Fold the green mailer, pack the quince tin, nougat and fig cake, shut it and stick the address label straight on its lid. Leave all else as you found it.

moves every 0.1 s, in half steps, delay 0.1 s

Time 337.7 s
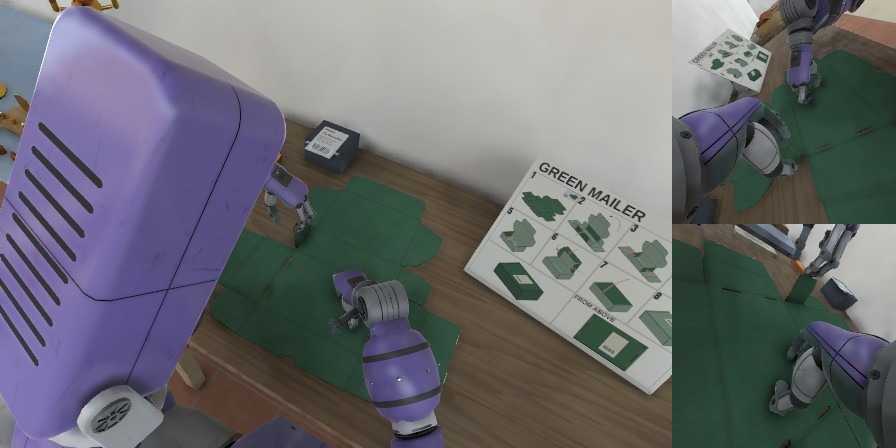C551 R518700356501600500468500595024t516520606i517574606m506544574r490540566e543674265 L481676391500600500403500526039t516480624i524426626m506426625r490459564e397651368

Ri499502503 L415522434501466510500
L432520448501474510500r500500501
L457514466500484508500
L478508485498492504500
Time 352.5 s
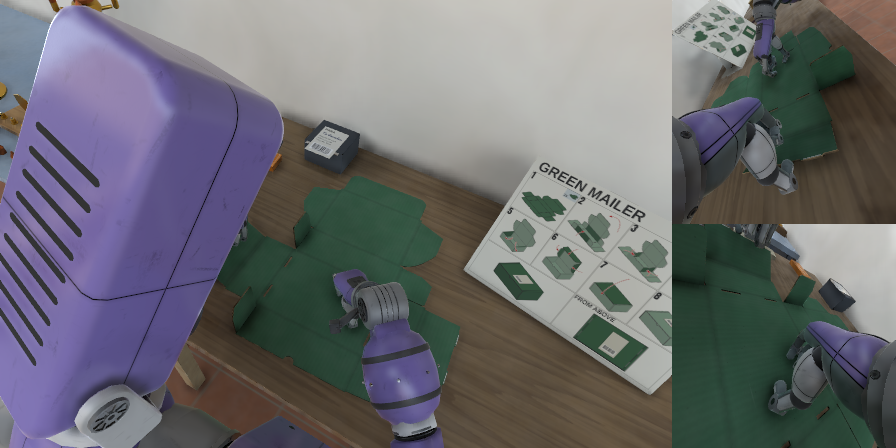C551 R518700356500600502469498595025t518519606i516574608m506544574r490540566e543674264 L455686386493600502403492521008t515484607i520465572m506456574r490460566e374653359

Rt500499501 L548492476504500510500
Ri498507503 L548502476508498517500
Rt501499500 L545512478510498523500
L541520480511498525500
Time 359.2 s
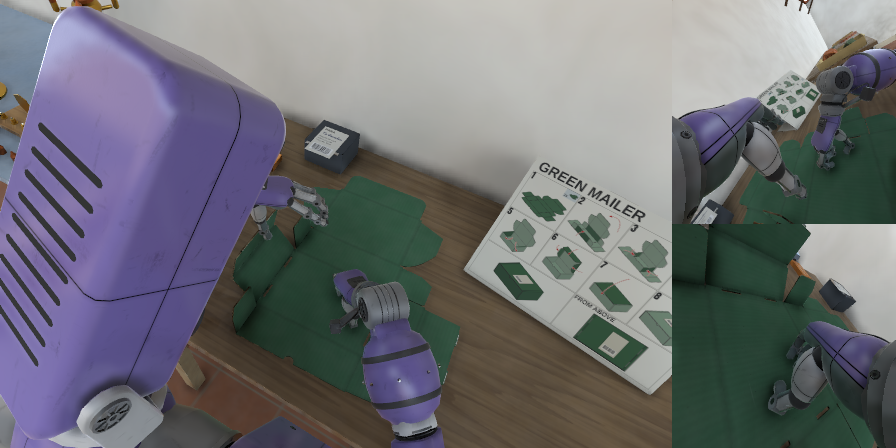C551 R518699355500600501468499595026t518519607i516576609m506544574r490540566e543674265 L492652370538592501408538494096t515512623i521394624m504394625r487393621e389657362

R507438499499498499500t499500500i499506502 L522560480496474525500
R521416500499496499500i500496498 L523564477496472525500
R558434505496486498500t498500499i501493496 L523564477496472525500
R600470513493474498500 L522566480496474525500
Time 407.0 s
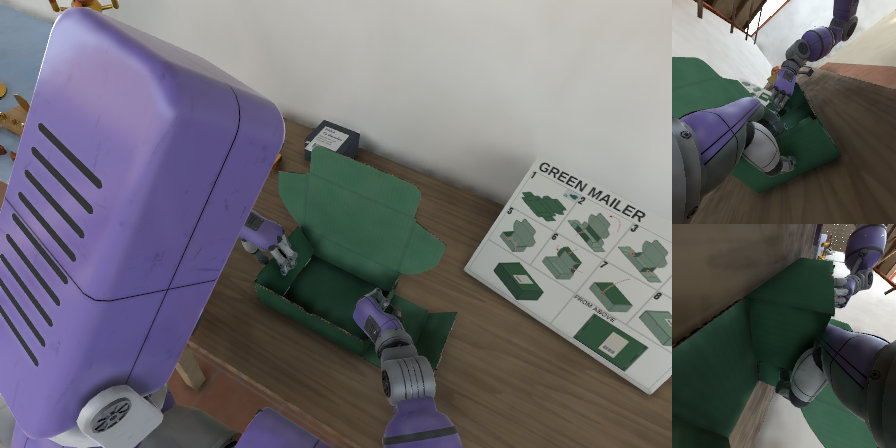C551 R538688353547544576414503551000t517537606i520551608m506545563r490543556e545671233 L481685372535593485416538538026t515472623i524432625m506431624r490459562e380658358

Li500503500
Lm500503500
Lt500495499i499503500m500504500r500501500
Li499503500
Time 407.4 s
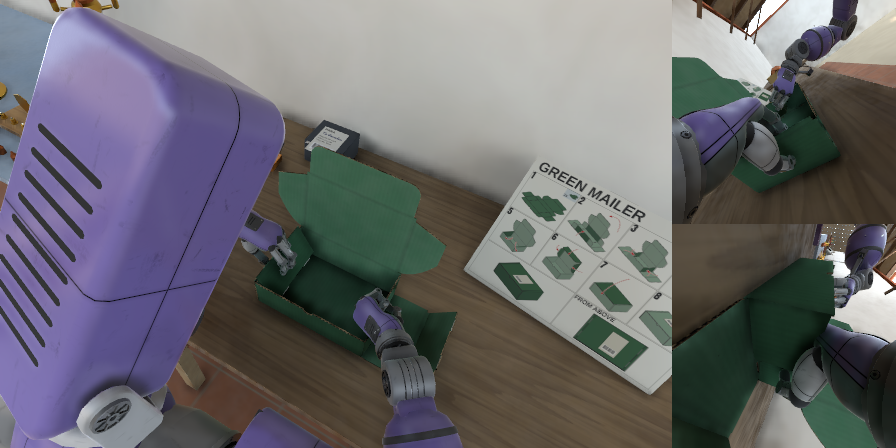C551 R538688353547544576414503551000t517537606i520551608m506545563r490543556e545671233 L481685372535593486416538538024t515472624i524434625m506433625r490459562e380658358

L500518500t499494499i499503500m500504499
L500520500t500492498i500504499
L501522499498500504500t500491498i500504499m500505499
L503522500502500511500t501490498i500505499m500505499r500501499
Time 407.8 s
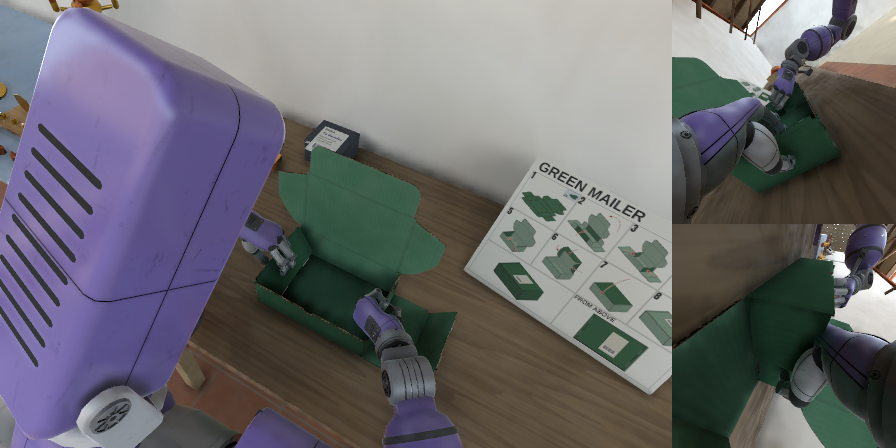C551 R538688353547544576414503551000t517537606i520551608m506545563r490543556e545671233 L481685372534593487415537539021t515471624i523435625m506434625r490458562e381658358

L503522500505500520500t501489498i499505499m500506499
L501522499506500524500t501488497i499506499m500506498
L501522499506500527500t501487497i499506499m500507498
L501524499507500529500t501486496i499507498r500500501
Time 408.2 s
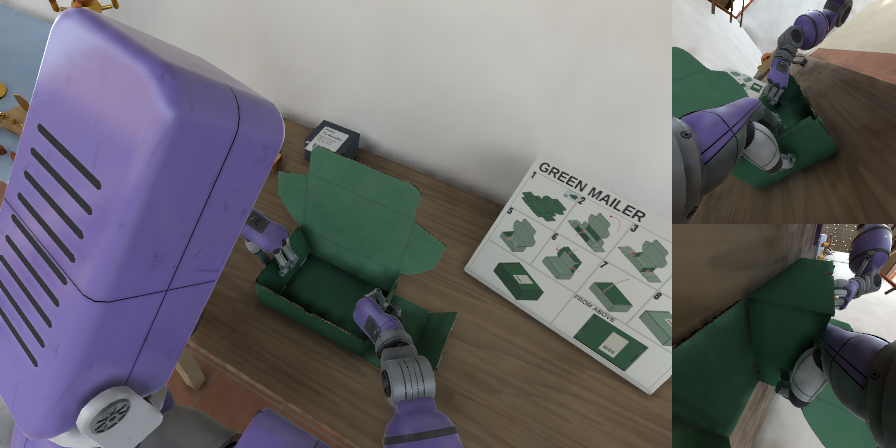C551 R538688353547545576414503551000t517537606i520551608m506545563r490543556e545671233 L481686372519598493411521541017t516469624i523438625m506436624r490459559e384655362

L501522499508498527500t501485495i499507498m500507498r500500501
L501522499508498527500t501484495i499507498m500507498e527484519
L503522500508500527500
L501520499508500530500t501483494i499506498m500507498r500500502
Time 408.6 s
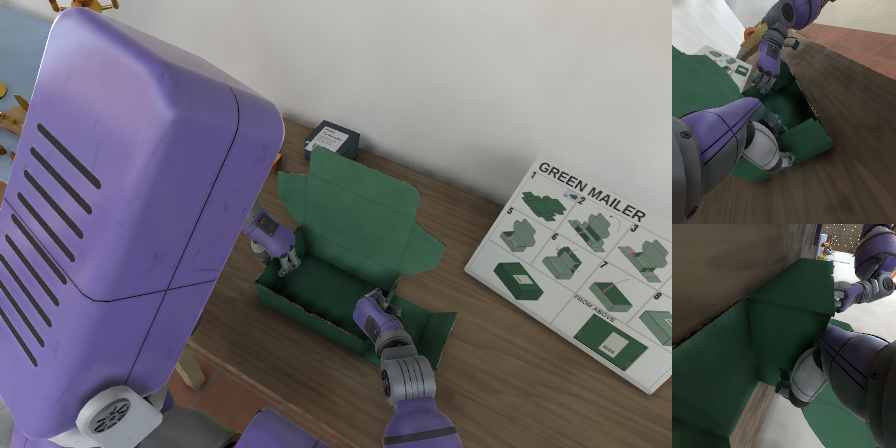C551 R538688353547545576414503551000t517537606i520551608m506545563r490543556e545671233 L481687372501600502409500541010t516466623i523441624m506440623r490458557e390651366

L503520497508500530500t501482494i499507498m499507498
L504518499508500527500t502482493
L503516500507500523500t502480492m499506498
L500516500505500517500t503479492i500505498m500506498
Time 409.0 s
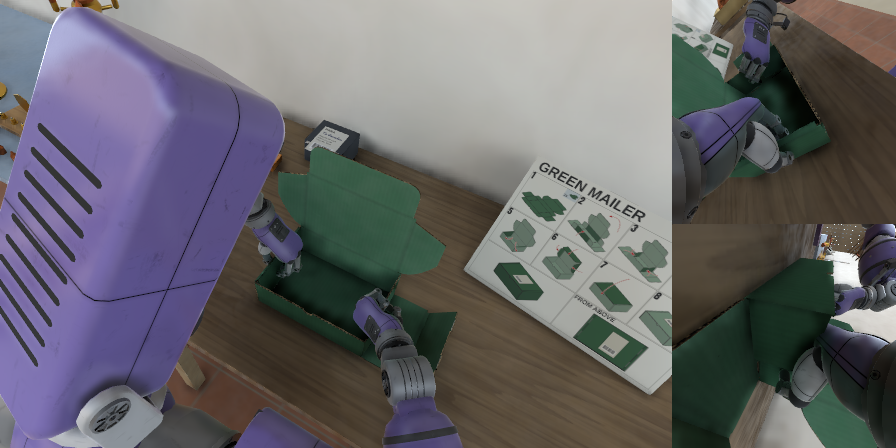C551 R538688353547545576414503551000t517537606i520551608m506545563r490543556e545671233 L481687372483598509411481540007t515465623i522444623m506442623r490458559e398649369

L499510501495500494500t503478491i500505498r500499500
L491504502478500458500
L487500504467500433500t503476490i499506498m500507497r500500499
L487502504465500424500t503473489i499509497m499509496
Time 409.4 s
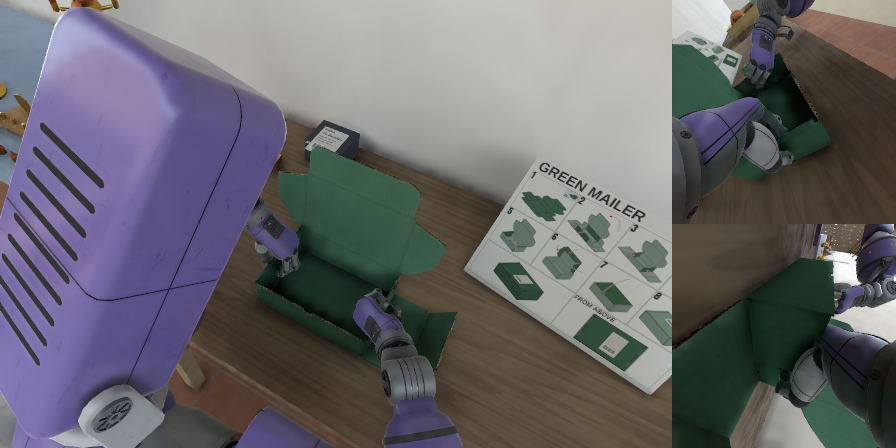C551 R538688353547545576414503551000t517537606i520551608m506545563r490543556e545671233 L480686372508600497410509542007t515466623i523444623m506443623r489456558e387653365

L491508505471498437500t504471488i498510497m499510496
L498514504482498468500t505470487m499510496
L507516499496498498500i498511496m500512494
L511518498505498517500t505470486i498512495m500513493r500500498
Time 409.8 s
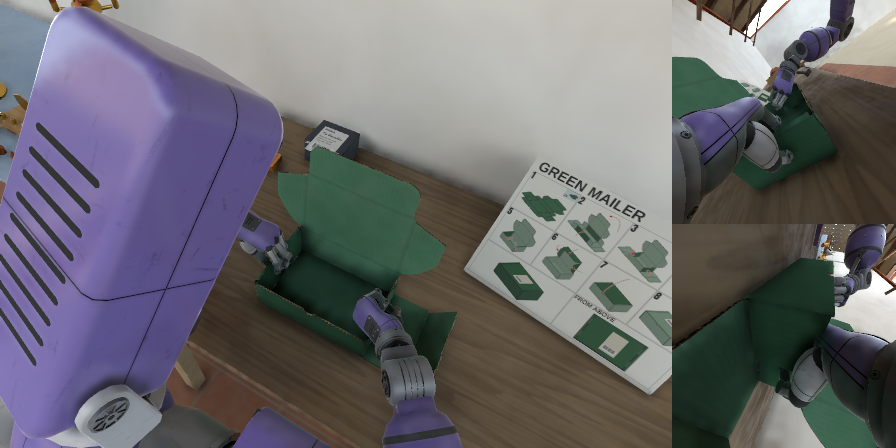C551 R538688353547545576414503551000t517537606i520551608m506545563r490543556e545671233 L480686372534593486416537539005t515464623i522444624m506443624r489457559e380658358

L513518496508498527500t505469486i498512495
L513520496508500530500t504469485i498512494m499512493r500500498
L510520496508500533500t504468484m499512493
L510520496509500537500
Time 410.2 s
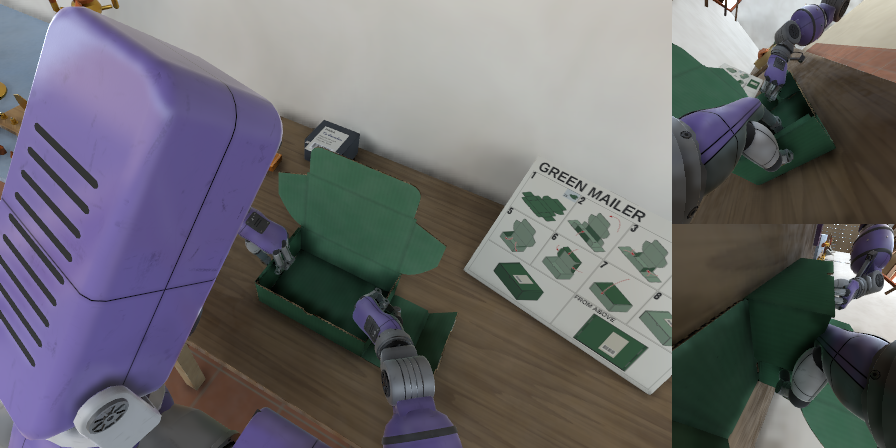C551 R538688353547544576414503551000t517537606i520551608m506545563r490543556e545671233 L480686372515599496410515541003t515464623i522446623m507444623r489457555e385654363

L504518499506500524500
L499512501497500503500
L491510502484500476500
L487510504476500455500
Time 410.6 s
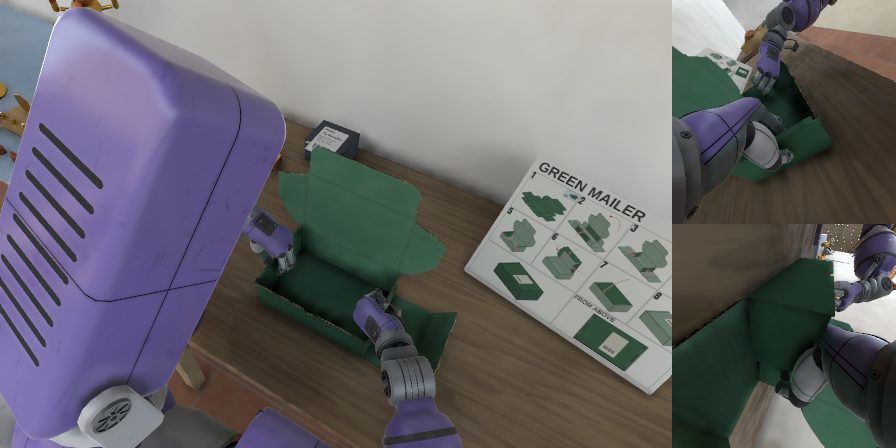C551 R538688353547544576414503551000t517537606i520551608m506545563r490543556e545671233 L480686372513599495410514542003t515464623i523446623m507445623r489456556e385653363

L488512505477500456500e457526464
L493512504487498479500
Li498514494m497514492
hold
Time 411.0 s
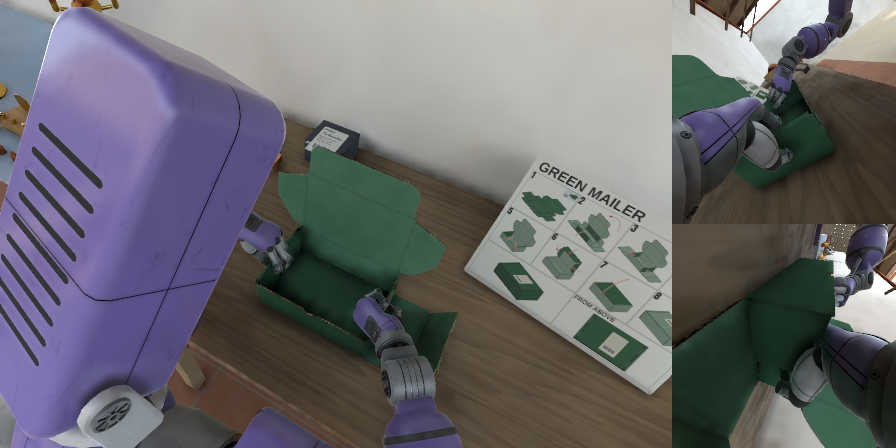C551 R538688353547544576414503551000t517537606i520551608m506545563r490543556e545671233 L480686372533594487415535540004t515463623i523444624m507443624r489456558e379656359

hold
L499518501t504474488i497512494m502513492r500500498
L499524501t504478490i497510495m503511493
L499526501498498507500t503480492i498509496m503511494
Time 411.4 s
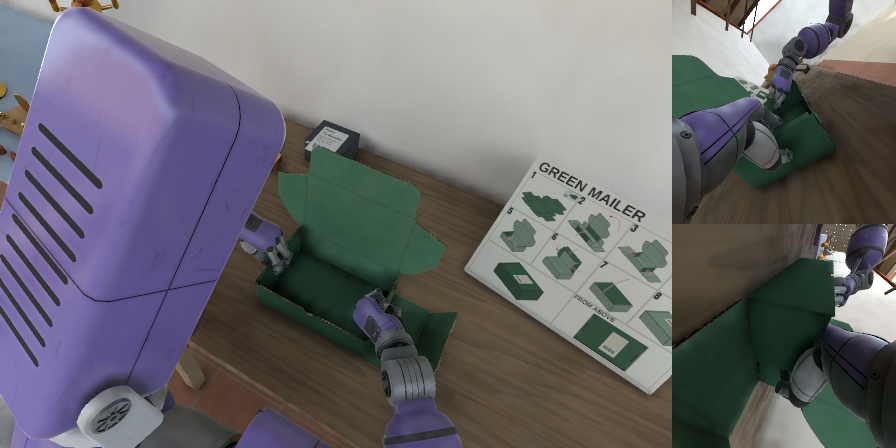C551 R538688353547544576414503551000t517537606i520551608m506545563r490543556e545671233 L480686372533593487415536540004t515463623i523444624m505443624r489455558e379657359

L500528500501498516500i499508497m501508496
L503528500503498521500t503482493i499507497m500508496
L503530500503500524500t502483493m499507496
L501528499502500520500t502484494i499507497r501501499
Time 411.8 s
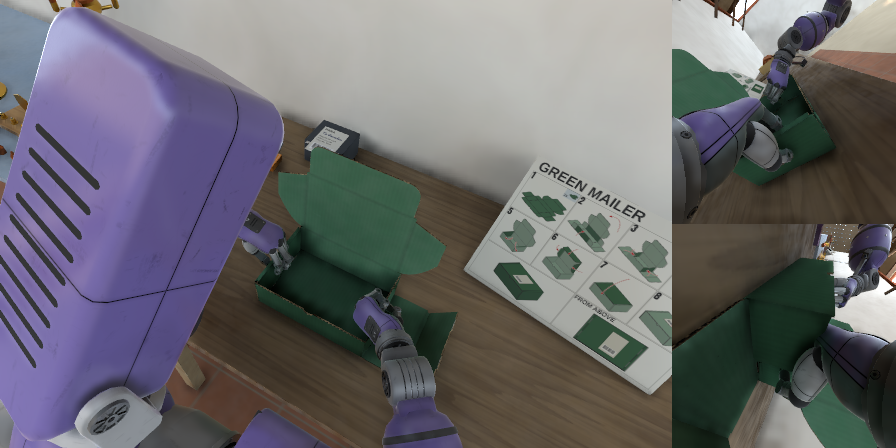C551 R538688353547544576414503551000t517537606i520551608m506545563r490543556e545671233 L480687372523597493412524541004t515462622i523443624m506442624r489456557e382654361

L500528500499498517500
L500528500t502485495i499507498m500507497
Lr500501500
L499528501494500505500t502485495i499506498
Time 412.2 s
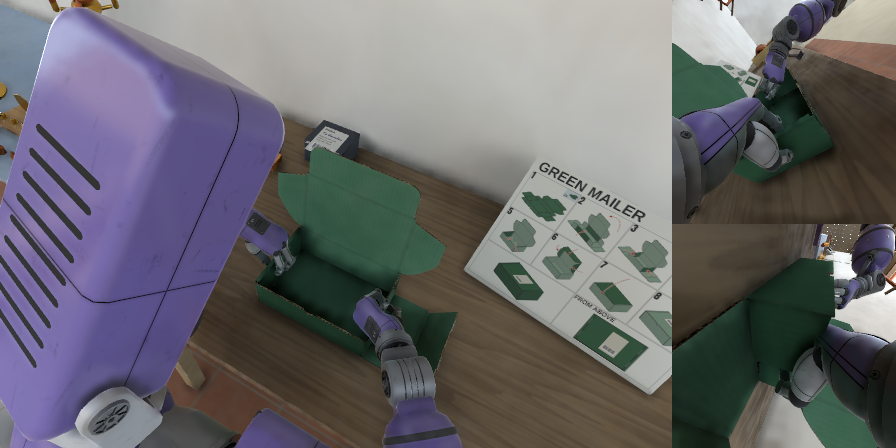C551 R538688353547545576414503551000t517537606i520551608m506545563r490543556e545671233 L480687372518598495411518541005t515462623i523443625m507442624r490456555e383653362

hold
Rt504514492i503485487 Lt501489496i499505498m499505498
R503510503t501505498i501494496 L500520500t500496499i500502500m500502500
R503506503t500499500i500501500 L500514500t500501500i500499500m500499500r500499500
R503504503 L500506500t500501500i500499500m500499500r500499500
R504502502t500498500i500502501 L500500500t500502500i500498500m500498500
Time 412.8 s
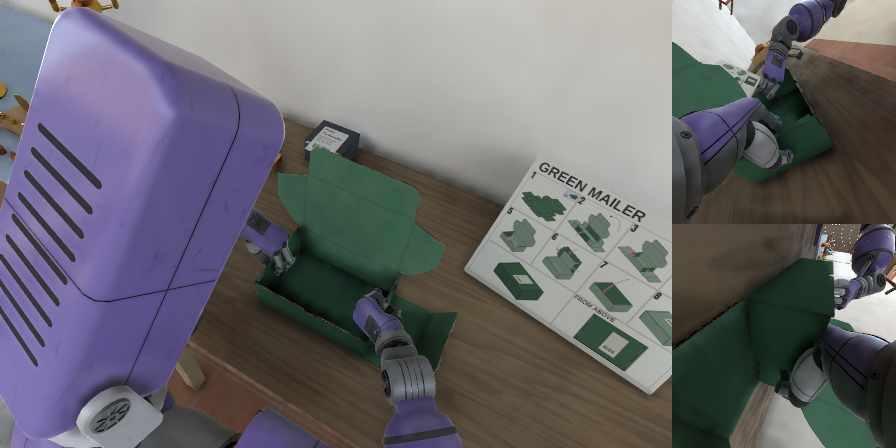C551 R538688353547545576414503551000t518537606i520552608m506545563r490543556e545671233 L480687372517598495410518541007t515464623i523442625m507441625r489456555e383653363

Rt500497500i500503500 L500500500t500502500i500498500m500498500
Rt500494500i499508500m500500502r500499502 L500496500t500506500i500493500m500494500r500501502
Rt499489500i498514499m500499505r500499505 L501478499501498504500t500512501i500488500m500489500r501504504
R500500500500502500500t499488500i498515499m500498507r500497506 L504456499501494507500t500511501r501504508
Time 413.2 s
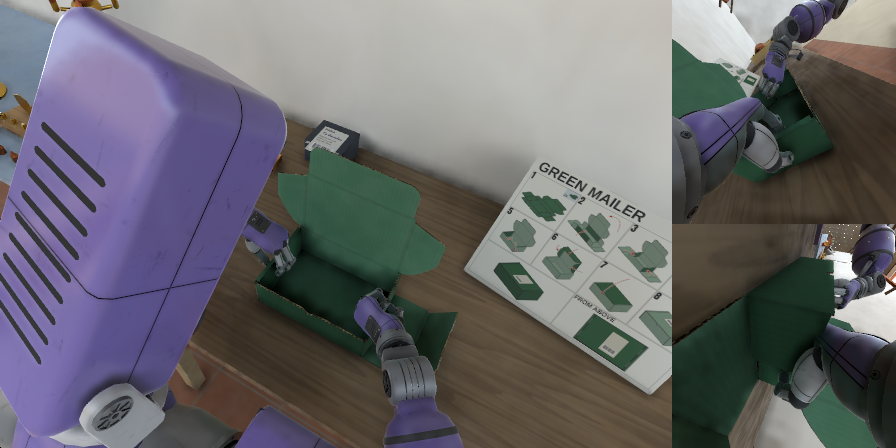C551 R539687354547544576414503551004t517532606i519557608m506545564r490542557e545671233 L479686372516599493410517540016t515468623i523438625m506436625r490456556e384652363

R503482495490504509500t499493500i498510500m500499507r500498506 L507438496504488510500t500508501i500493500
R506458489478504517500t500499500i499504500m500500506r500499505 L516434494505484512500r500500506
R511438482466506525500r500500504 L543454485504476513500t500502500m500499500
R517430477458508534500 L572482476502468514500
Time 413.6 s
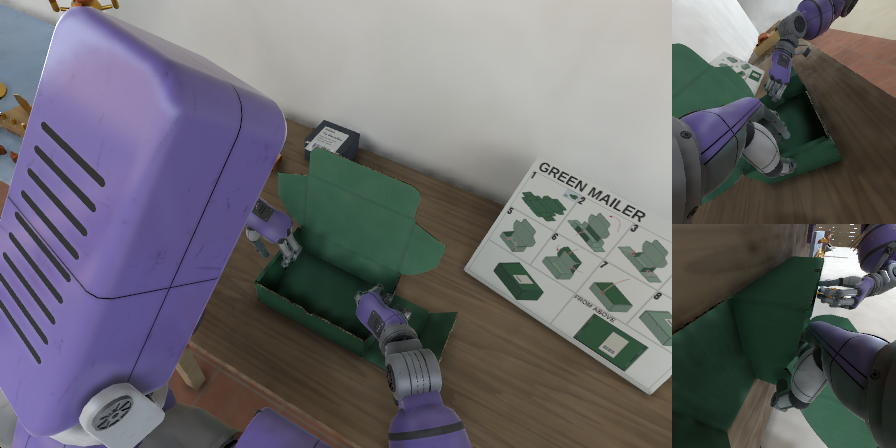C551 R539682351545557569415502553018t517524606i517569608m506543572r490540564e551666237 L482673371508600498405509531034t515478624i523428625m506428625r490460564e389647368

R533444471462504545500m500500501 L582506472502466511500
R547462466469500555500r500500501e532454503 L580524472502468509500
R557476462475500559500e517470492 L561554478501474504500
R563482463480500561500e510482496 L541580485501482501500
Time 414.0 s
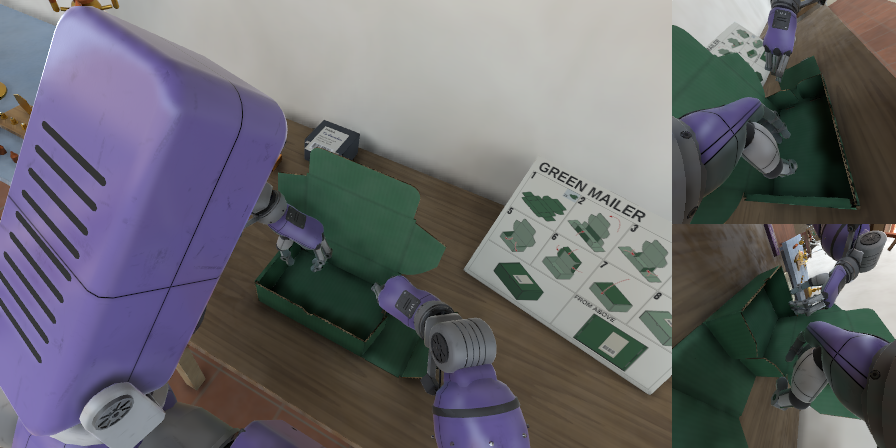C551 R546672344521584550418487556017t517525606i517569608m506544574r490540566e558657239 L499675365500600500400500508035t515478624i523428625m507428625r490459565e405650369

R565486461478500562500 L525582491500488500500
R562488464481498560500 L519566494500492497500
R554490468483498553500 L510552496
R541494477486500542500 L503536497
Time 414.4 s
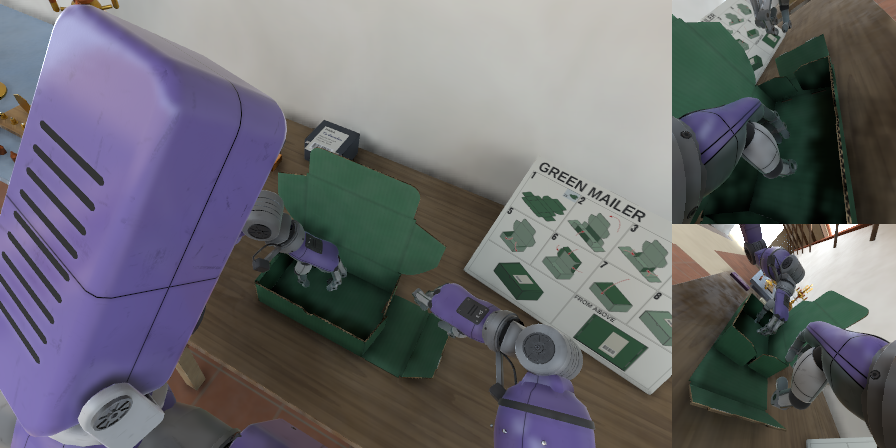C551 R558669335479590537430460559017t517525606i517569608m506544574r490540566e560655241 L504691363500600500400500499035t515478624i523428625m507428625r490459565e407658365

R522498489493500522500 L499532501e496506496
R507500496 L499530501
R500502500497500500500 L497522500
L497522500
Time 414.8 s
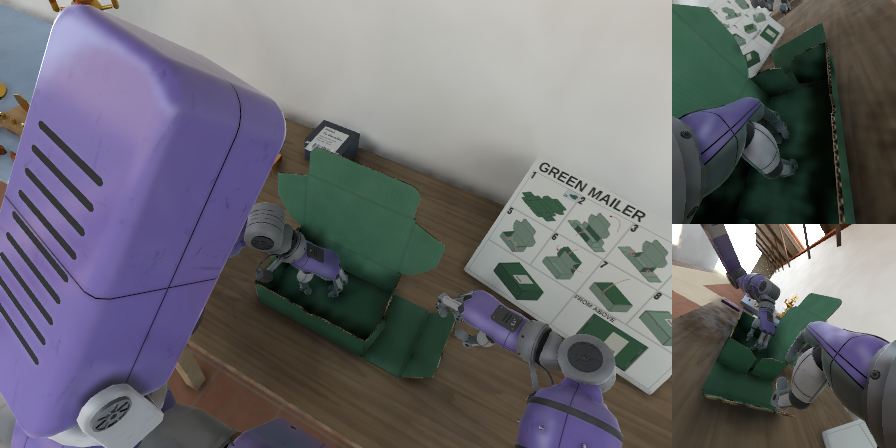C551 R561668332466588533437453561017t517525606i517569608m506544574r490540566e560655243 L505695363501600500400501499036t515479624i523428625m506428625r490459565e407658365

Lt500498500m500501500
L497522500t500493500i500502500m500503500r500500498
Lt501489499i500504500m500505499r500500497
Rt501498504i500504506m500500505
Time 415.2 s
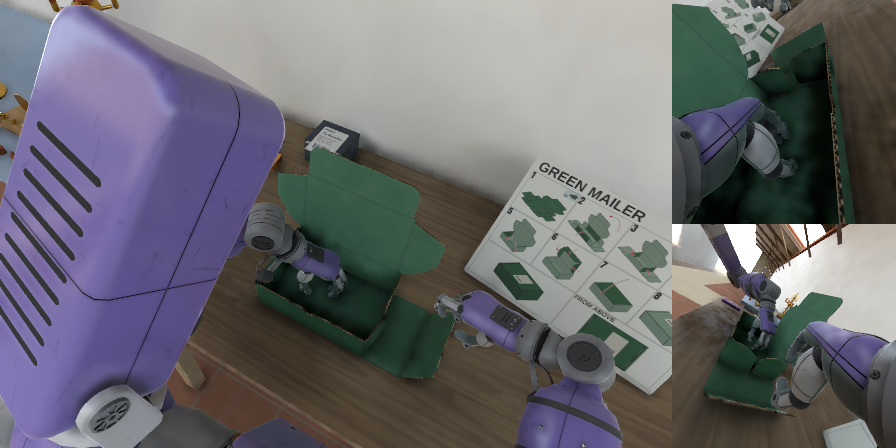C551 R561668332466588533437453561017t517525606i517569608m506544574r490540566e560655243 L504695363500600500400500499034t515479624i523429625m506431625r490459564e407658365

Rt501488513i501515515m499504522 Lt501488498i500505499r500500497
Rt501476517i504528516m498527543 Lr500500497
Rt498470513i506530510m499552545
Rt500474504i505518502m499553528 L500522500500500500500r500500497
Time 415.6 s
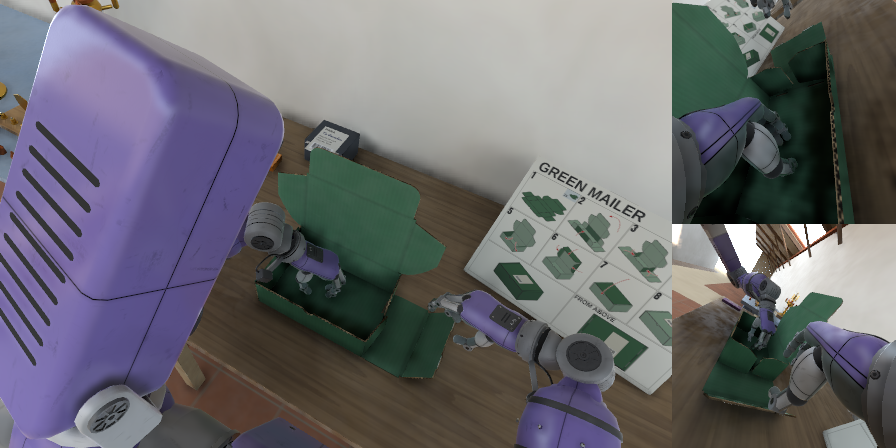C551 R561668332467588533436453561064t518502624i520597625m504566617r490540566e560655243 L504695363500600500400500499028t516477623i523433624m506433624r490459560e407658365

Rt498486499i503506500m502539508
Rt498494499i502503500m502518500 Lr500499497
hold
Rt499499500
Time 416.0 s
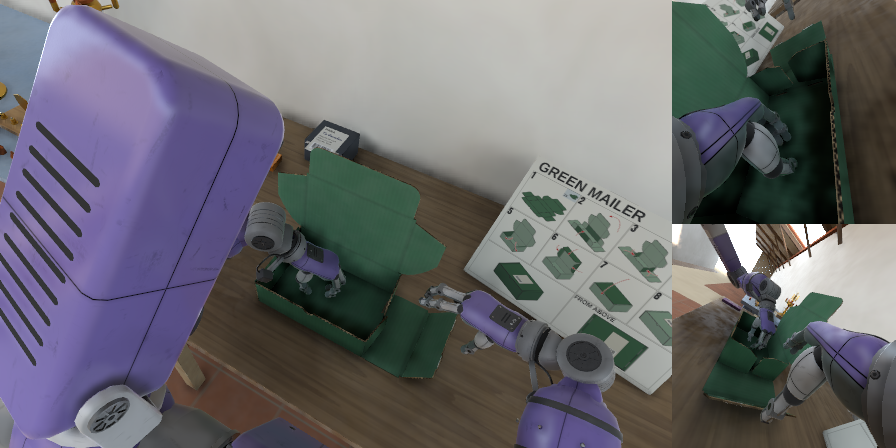C551 R561668332467588533436453561096t515488623i524605624m506605625r490540566e560655243 L504695363499600500400499499028t516477623i523434624m506433624r490458557e407658365

Rm500501500r500497502 Lt500494500i500498501m500498501r499499499
Rr500501508 Lt500496500i500497501
Rr499502508 Lt500498500i500496501m500497501r500500501
Rr498502509 Lr500501503
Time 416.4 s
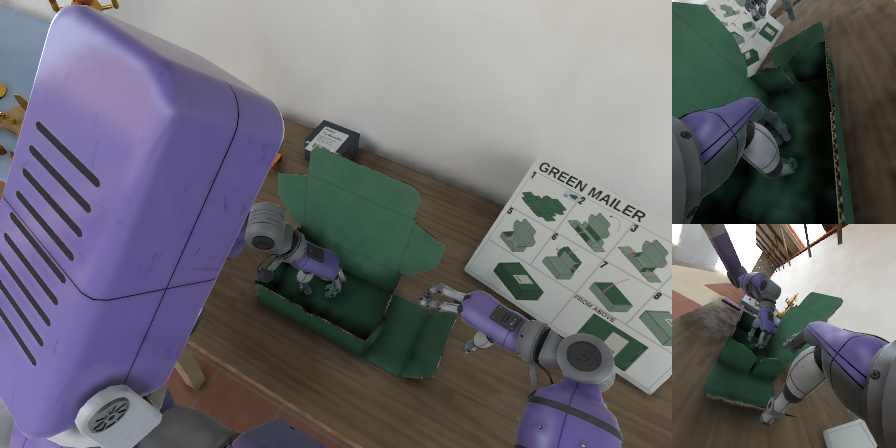C551 R561668332467588533436453561096t515488623i524604625m506606625r490540573e560655243 L504695363499600500400499499030t516477624i523433624m506432624r490458556e407658365

Rr498503509 Lt500499500i500496501m500497500r500501504
Rr499504509 Lr500501504
Rr500505509 Lr500501503
Rr500505508 Lt500499501i501495501r500501503
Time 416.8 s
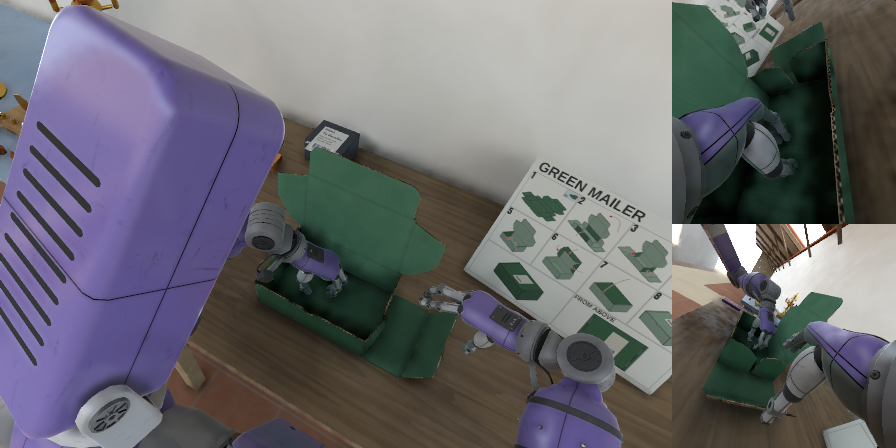C551 R561668332467588533436453561096t515488623i524604625m506606625r488544584e560655243 L504695363500600500400500499032t515478624i523433624m506429624r490459561e407658365

Rr500506508 Lm500499501
Rr500507508 Lr500500502
Rr500507508
Rr500508507 Lt500499500
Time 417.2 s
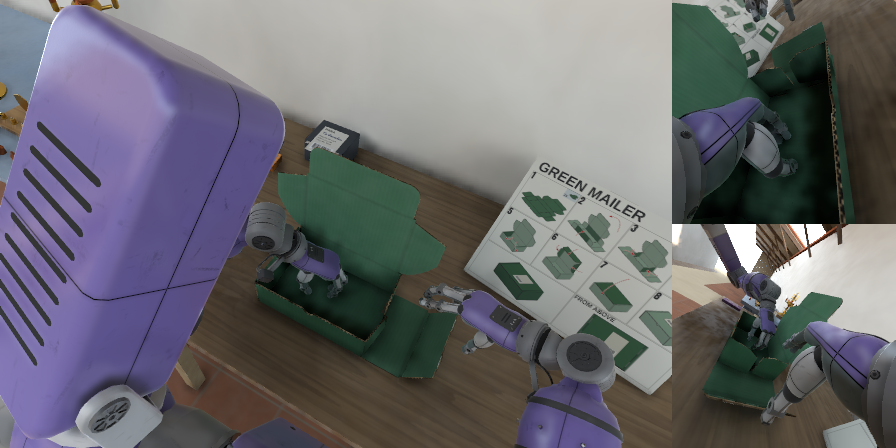C551 R561668332467588533436453561096t515488623i524604625m506606625r488552594e560655243 L505695363500600500400500499033t516478624i524430625m506429625r490460564e407658365

Rr500509507 Lr500500501
R501506501r500509506
R500530503501500501500r500510506
R497556505504500504500r500511505
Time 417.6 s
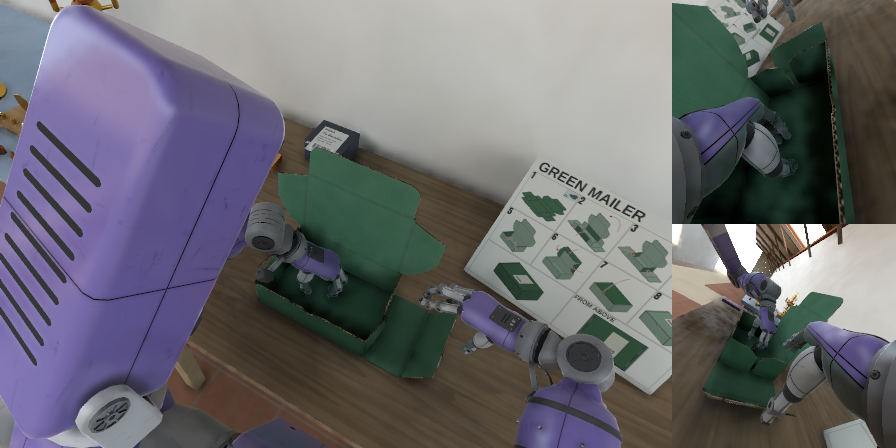C551 R561670332466588533437453561096t515488623i524604625m506606625r488563602e560656243 L505695363500600500400500499034t516479624i524430625m506429625r490460565e407658365

R482572513r500510505
R469576519501500501500r500507504
R463562522501500501500r500505504
R462540523r500504503
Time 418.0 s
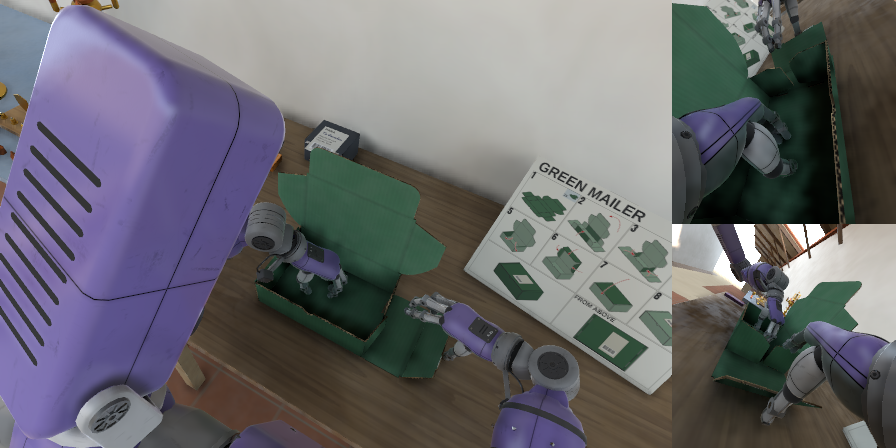C551 R555685335464587535438450560096t515488623i524604625m506606625r488573608e554663244 L505695363500600500400500499034t516479624i524430625m506429625r490460565e407658365

R459518523501500501500r500504503
R458502524503500503500r500504503
R471486518504500504500r500503503
R481472512505500506500r500503503
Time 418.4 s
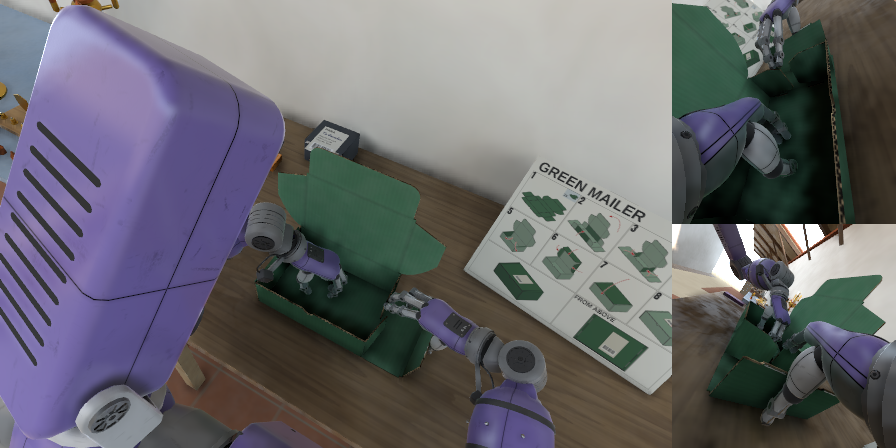C551 R547686340462585536439448559096t515488623i524604625m506606625r488578612e552666246 L505695363500600500400500499034t516479624i524430625m506429625r490460565e407658365

R481454512507500507500r500503503
R474440515507500507500r500504503e507492502
R459436523507500507500r500504502
R449442530507500507500r500504502
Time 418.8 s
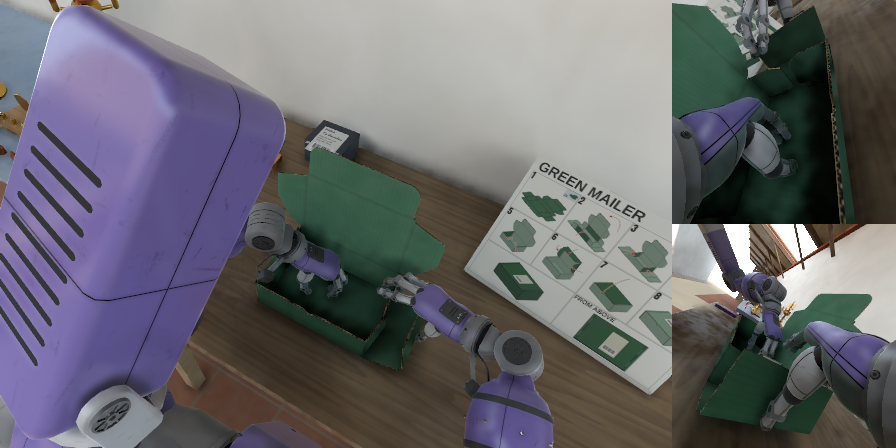C551 R541674343459582540441442557096t514483621i524604625m506606625r488583616e553665246 L505695363500600500400500499034t515479624i524431625m506429625r490460565e407658365

R440454535508500509500r500504502
R439470533509500510500r500504502
R462488520r500504502
R487500509r500504502
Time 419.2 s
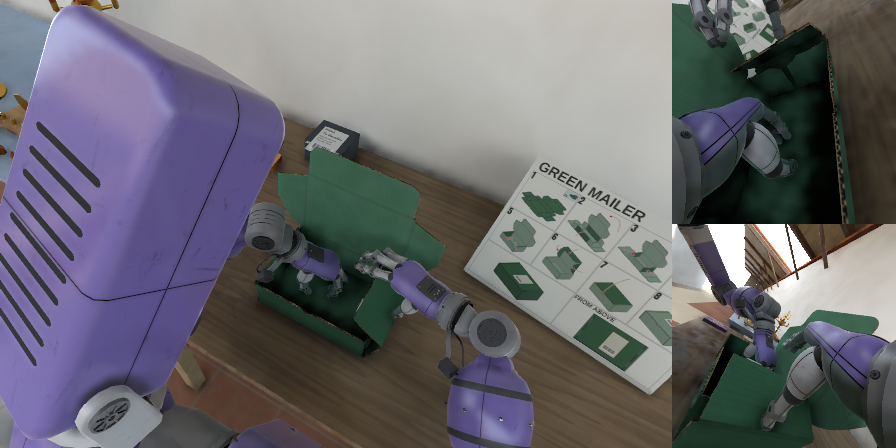C551 R530665349455578544444437554096t513485622i524604625m506606625r488588618e551667250 L505695363500600500400500499034t516479624i524430625m506429625r490460565e407658365

Rr500504502
Rr500505501
Rr500505501
Rr500505501
Rt501503501i500498500m500498500r500484499
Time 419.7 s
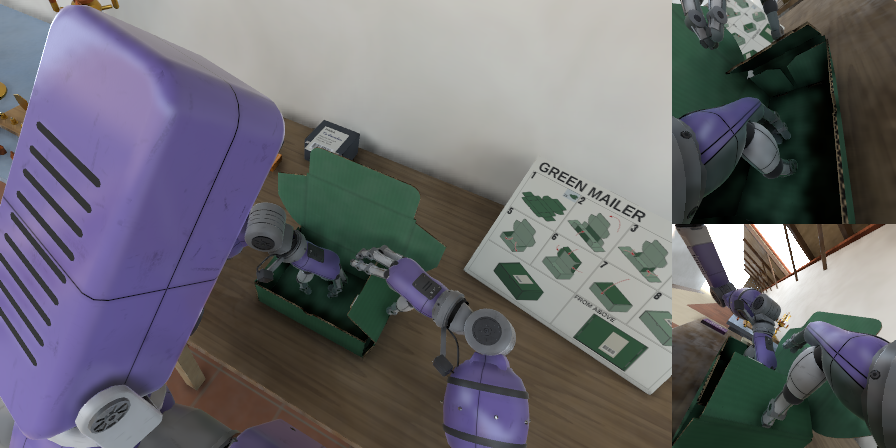C551 R529665349455577544444437553096t514486622i524604625m506606625r488595621e551668251 L505695363500600500400500499034t516479624i524430625m506429625r490460565e407658365

R504500502497498497500t501509502i500492501m500492500r501448472
R507492499493494493500t501513502i500489500m500488500r502447445
R513480494489492488500t501516501m500488500
R516472491485490484500t500513500m500488500
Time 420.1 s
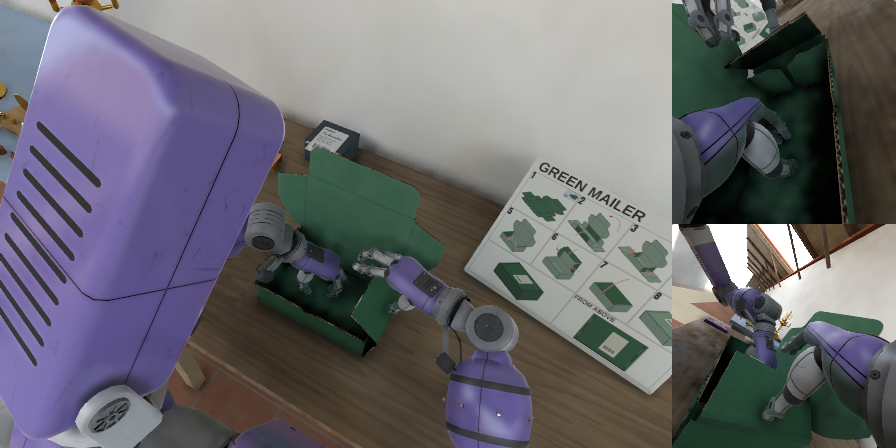C551 R530664349456581540440441554084t515496624i523593627m506597625r489541581e554664252 L505695363500600500400500499034t516479624i524430625m506429625r490460565e407658365

R521472487481492479500t500512500i500495499m500488500
R524476484481496479500t500511500i500489500m500489500
R524478482481498479500t500505500m500495500
R525482480481498479500t500504500i500495500m500496500
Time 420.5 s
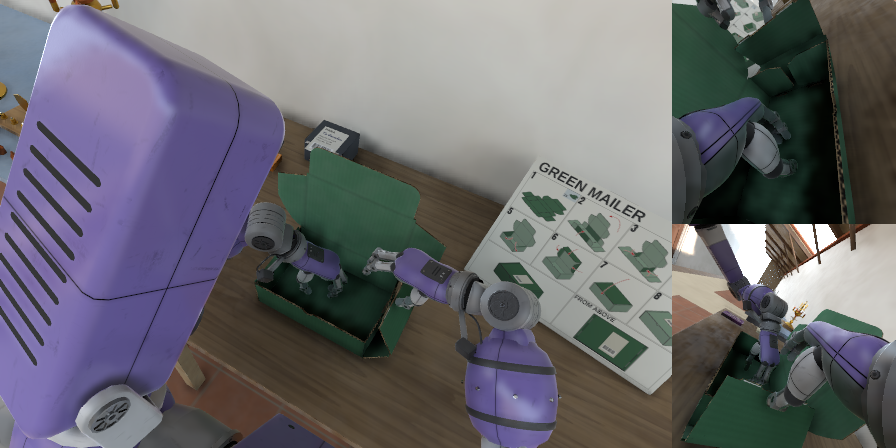C551 R535658345468591527430458558058t515510624i524584626m506583625r490540566e561654255 L505695363500600500400500499034t516479624i524430625m506429625r490460565e407658365

R530490479485500484500
R537494475492500491500t501510500i500497500m500494499r500500498
R545504473500500500500t501500500i500499500m500499500r500500499
R551512470507500507500t501507499i500495499m500497499r500500499
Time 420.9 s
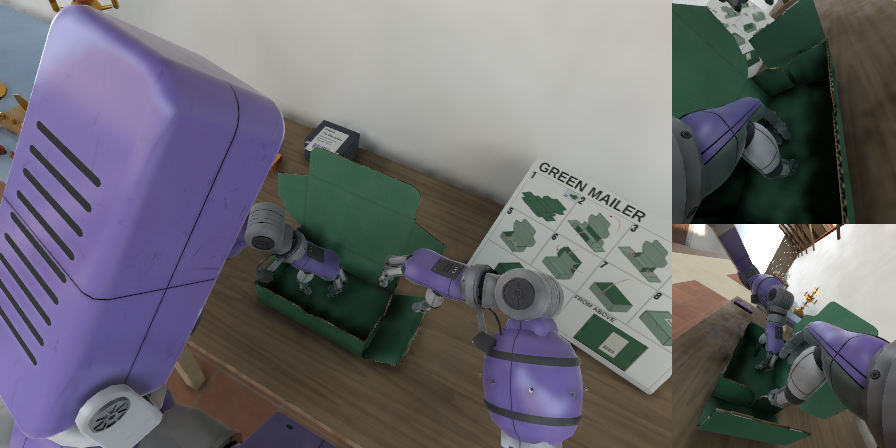C551 R542656339477595519426470560049t515516624i524580626m506578625r490540565e563650252 L505695363500600500400500499034t516479624i524430625m506429625r490460565e407658365

R544514474508500509500t500497500i500501500m500502500r500500501
R534512481505500509500i500501500m500502500
R519506491
R507502499
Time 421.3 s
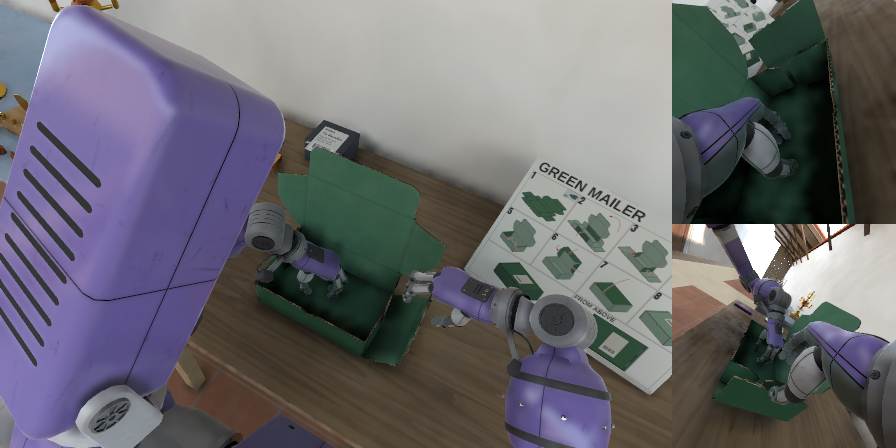C551 R550658333471593524428463559050t515515624i524580625m506580625r490540566e563651247 L505695363500600500400500499034t516479624i524430625m506429625r490460565e407658365

hold
hold
R519518491513500515500
R539538478525500531500
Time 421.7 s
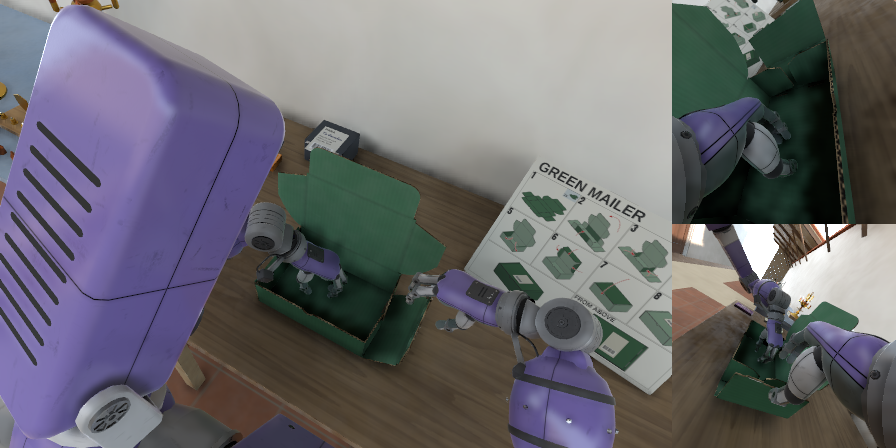C551 R552659333467591527430458557051t515514624i524580625m506580625r490540566e562652245 L504695363500600500400500499034t516479624i524430625m506429625r490460565e407658365

R553560469533500543500
R554574471537500547500
R531590483530500540500e464554516
R497588503520500525500
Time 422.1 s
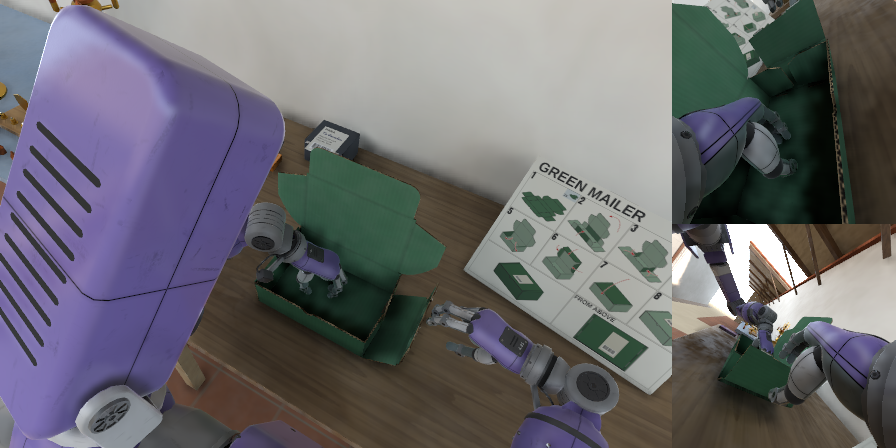C551 R560673327442567547448425542051t515514624i524580625m506580625r490540566e554664244 L505695363500600500400500499034t516479624i524430625m506429625r490460565e407658365

R468554521511500512500
R449516532505500506500
R440494535503498503500
R436488536500498503500
